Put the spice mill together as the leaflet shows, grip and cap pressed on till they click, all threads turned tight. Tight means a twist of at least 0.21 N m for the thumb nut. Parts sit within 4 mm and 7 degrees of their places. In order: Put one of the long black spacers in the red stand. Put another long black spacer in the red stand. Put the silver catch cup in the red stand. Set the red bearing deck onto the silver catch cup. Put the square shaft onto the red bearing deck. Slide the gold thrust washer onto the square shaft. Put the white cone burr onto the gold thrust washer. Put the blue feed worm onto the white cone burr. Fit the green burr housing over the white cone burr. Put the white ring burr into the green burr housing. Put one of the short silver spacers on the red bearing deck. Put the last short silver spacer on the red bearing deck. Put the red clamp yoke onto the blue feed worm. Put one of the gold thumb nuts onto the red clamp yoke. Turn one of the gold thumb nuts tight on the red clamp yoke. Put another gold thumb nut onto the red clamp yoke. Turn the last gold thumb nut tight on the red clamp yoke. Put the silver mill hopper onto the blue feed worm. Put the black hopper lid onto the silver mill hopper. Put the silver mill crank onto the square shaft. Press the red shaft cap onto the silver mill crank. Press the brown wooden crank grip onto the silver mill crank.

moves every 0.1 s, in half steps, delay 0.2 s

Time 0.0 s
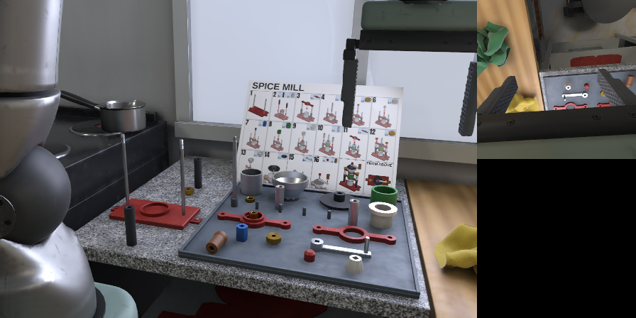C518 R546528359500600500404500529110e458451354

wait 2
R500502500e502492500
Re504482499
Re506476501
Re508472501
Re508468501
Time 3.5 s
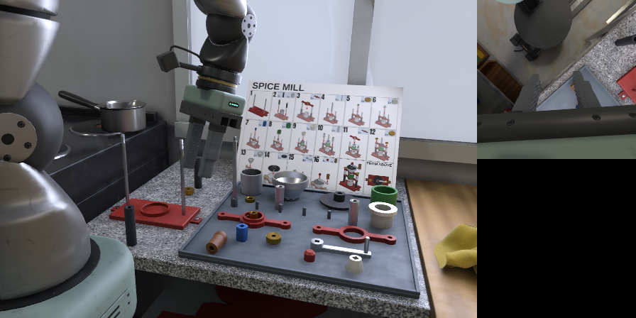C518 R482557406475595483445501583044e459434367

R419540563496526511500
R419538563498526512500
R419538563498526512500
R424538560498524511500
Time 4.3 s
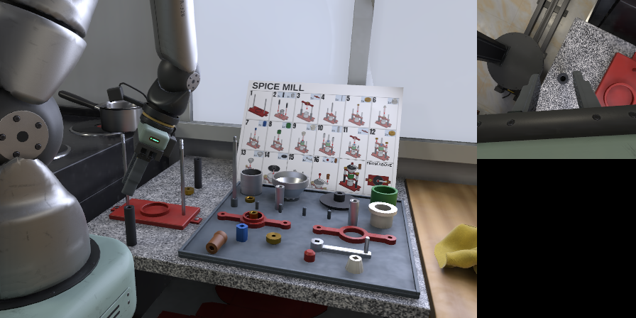C518 R449575431456589488476501597044e471444391

R500500500
hold
R500502502
R502514502
R506530501
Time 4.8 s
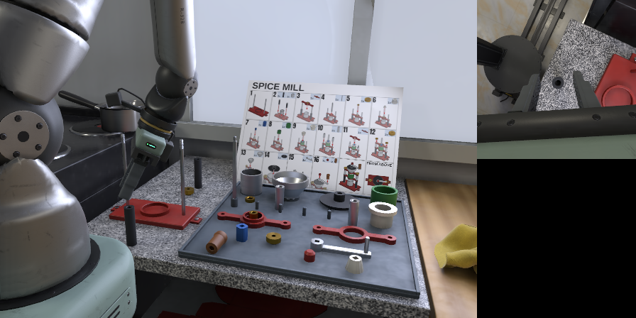C518 R448577432456589490478500597044e472446393

R506548501502502500500
R504558501
R502550502
R500536502
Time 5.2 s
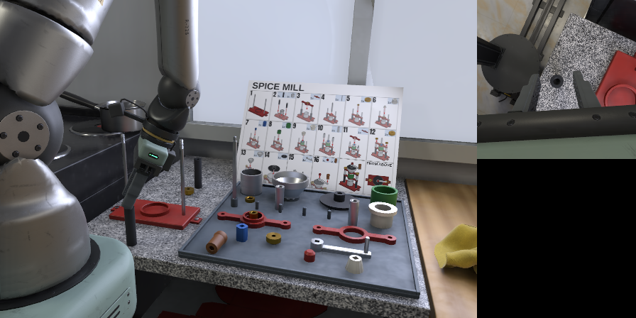C518 R448583432456589490478500598044e476450397

R500518498
hold
hold
hold
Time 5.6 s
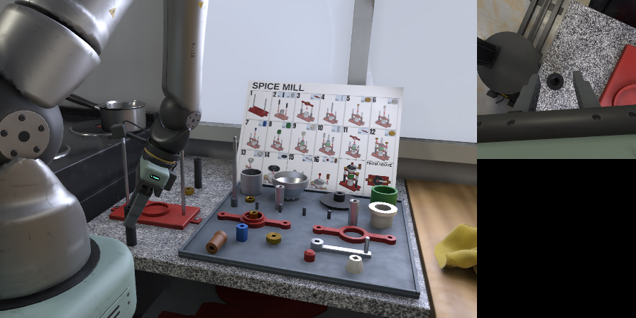C518 R449591433456589491478499598044e481456403

R500500500500500500460
R500500500500500500460
R500500500500500500460
R500500500500500500481
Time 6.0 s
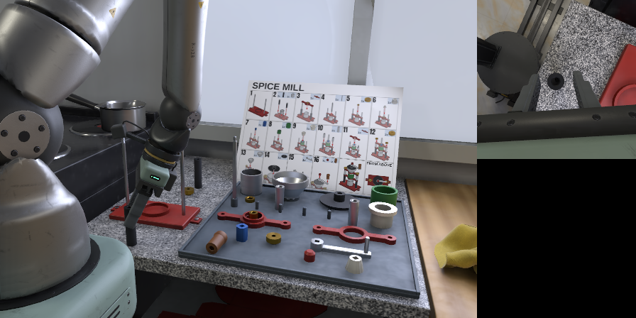C518 R449591432456589491478499598042e481456403

R500498500
R500484500
R498466500
R499442504
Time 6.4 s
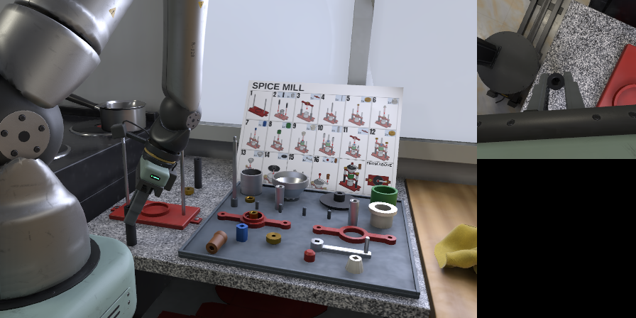C518 R449591432456589491478499598019e480456403

R497422509
R495412517
R492412526
R490416538
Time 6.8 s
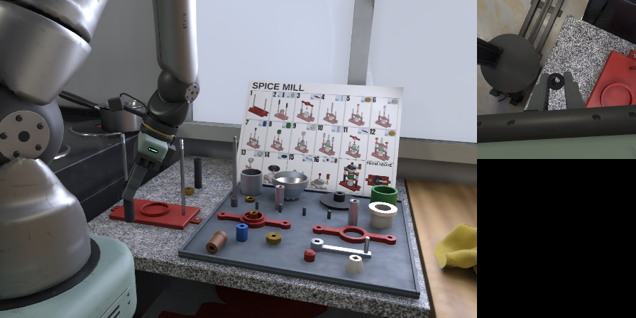C518 R448576434456589491478499598019e474447395

R485420549
R483426559
R480434566e490498504
R479444574
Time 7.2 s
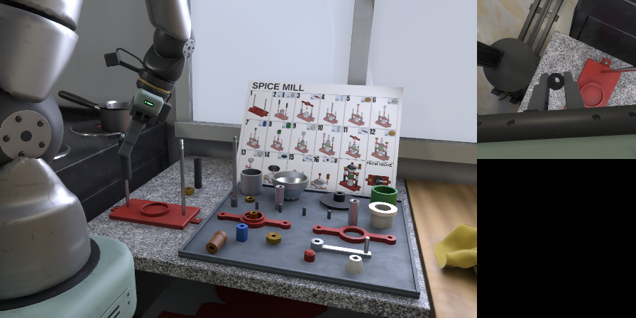C518 R446558443456589491478499598019e464440387

R480450578500500500500
R476454581
R477460574
R483480557
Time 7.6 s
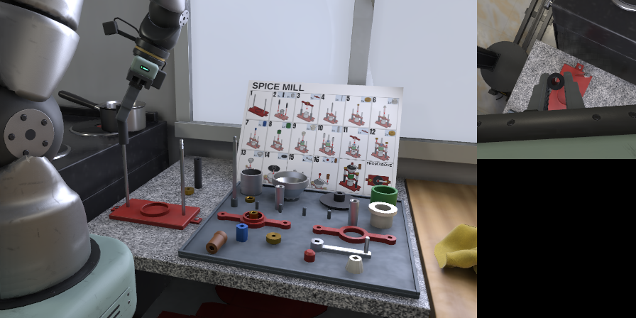C518 R441545460456589490478500598019e462441390

R489498536
R495504517
R499502506500500500500
hold
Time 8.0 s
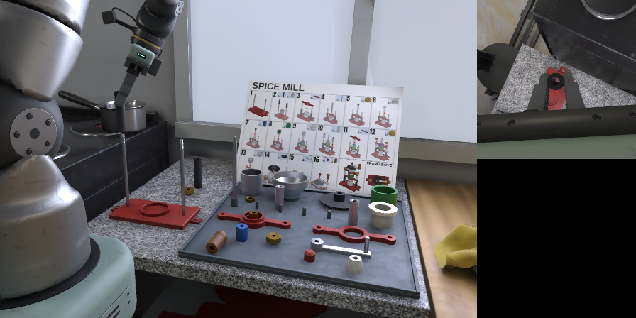C518 R438542471456589490478500598019e462445397

hold
R502508498500500502500
R501518496
R502518498
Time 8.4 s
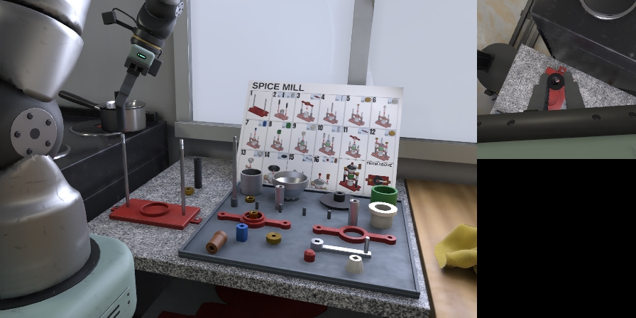C518 R437542471456589490478500598019e462445398

R502518500
R500530500
R500546500
R500562498
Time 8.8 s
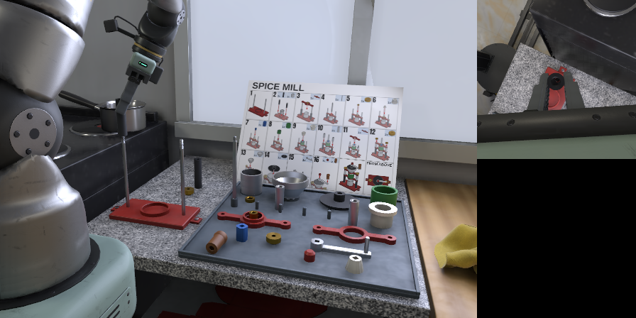C518 R438547471455589490478500598019e463446399

R500574500
R500578500
R500580500
R500578500502500500500e524538535
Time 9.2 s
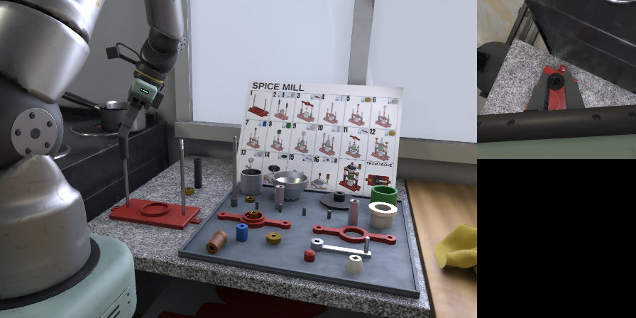C518 R438561470455589490478500598019e466451405

R500578500
R500574500
R500568500
R500550500
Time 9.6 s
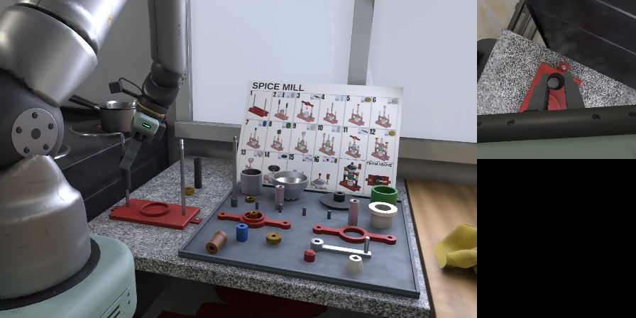C518 R438579470455589490478499597019e471459414

R500530500
R500512500
hold
hold
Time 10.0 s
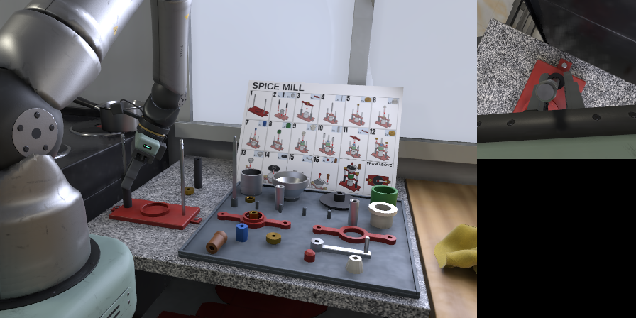C518 R438588470455589490478499597019e473466419

R500500500500500500525
hold
hold
hold
R500498500
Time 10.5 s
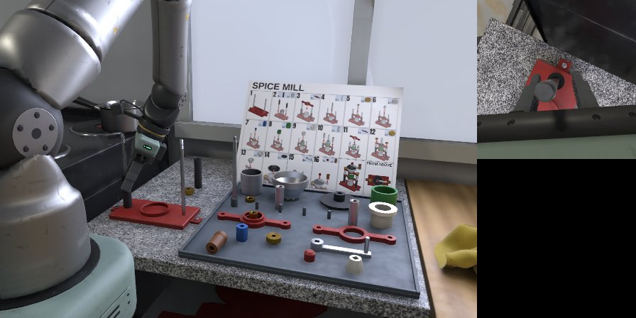C518 R438588470455589490478499597044e473466419

R500482500
R500462500
R500434500
R500410500
R502396500
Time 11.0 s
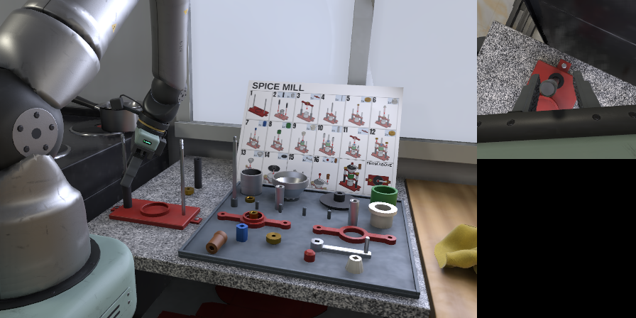C518 R438584470455589491478499597044e472464417

R505398505
R524418527
R544446548
R561490563e529538532
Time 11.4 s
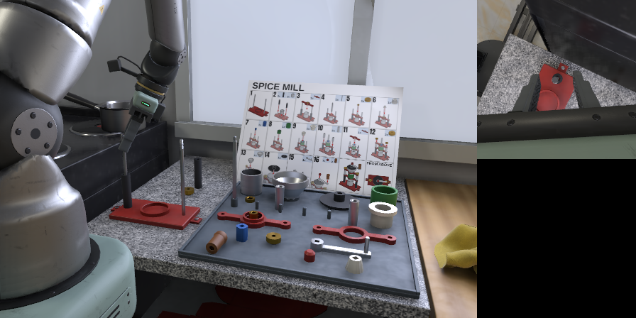C518 R438563471456589491478499598044e467452407

R566526571e541560552
R570544574
R570546572
R568544570
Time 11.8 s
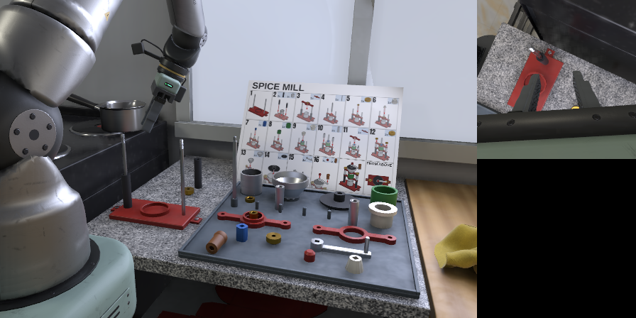C518 R450558484455589490478499597044e472459413

R568546572
R563544569
R559542564
R541536542500500498500
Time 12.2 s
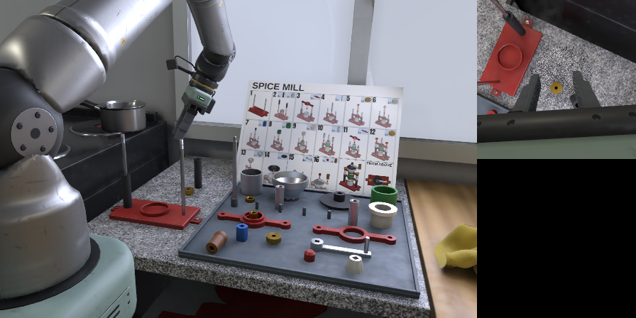C518 R466568500455589490478500597044e478477425

R519530519
R503516508
hold
hold
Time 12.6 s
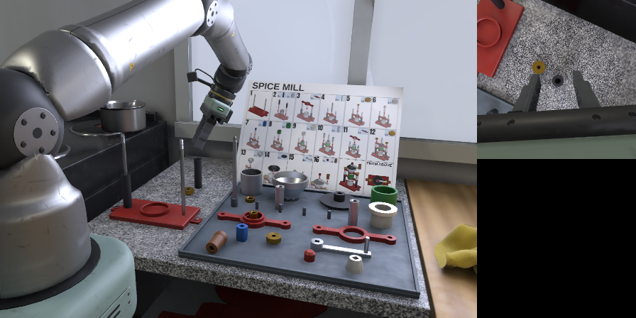C518 R475576509456589489477500597044e480494433

hold
R500516500
R500532498
R500550498
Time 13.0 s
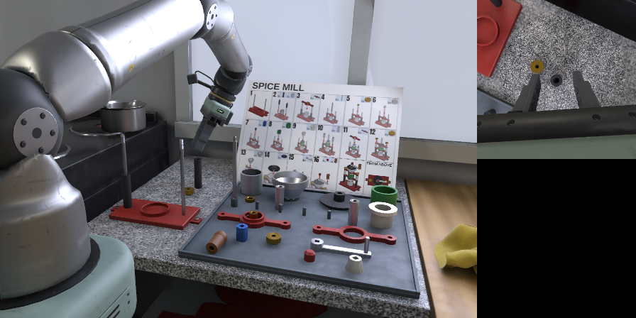C518 R475577510456589490477500597044e480494433

R500558498502502500500
R500550500
R502534500500500500500
R500516502
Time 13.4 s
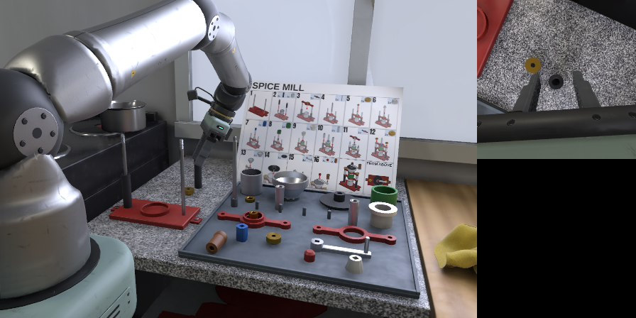C518 R475588509456589491478500598044e481499434

hold
R500500500
hold
R500500500500500500460
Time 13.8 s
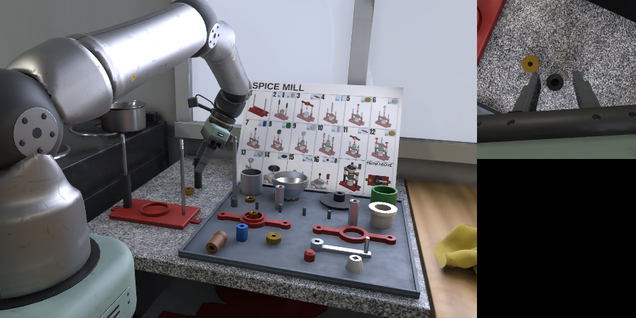C518 R475591510456589490478500598044e481502435

R500500500500500500460
R500500500500500500460
R500500500500500500490
R500498498500500500490
R500482498500500500491
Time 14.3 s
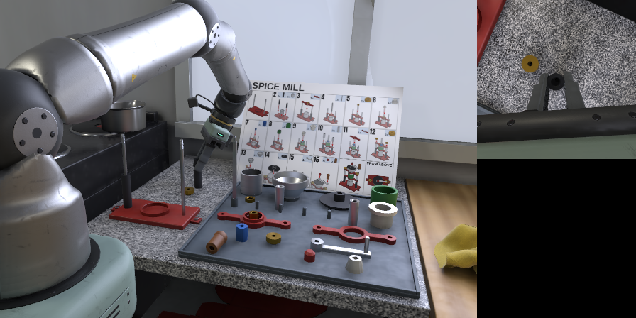C518 R475591510456589490478500598019e481502435

R500460498
R499434492
R499414482
R497408466
